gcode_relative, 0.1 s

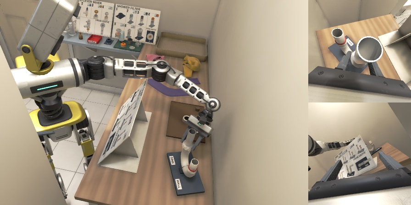R 216 -59 136, 46 85 26, 85 -34 -41, 110. L 487 477 164, 19 -61 -77, -96 -29 0, 50. Base. Camera 878 -15 923, -61 43 -67, 50 86 10

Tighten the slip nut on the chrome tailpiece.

T2 G91 G1 X0.3 Y-0.3 Z0.0 A0.1 B0.2 C6.1 S64.6
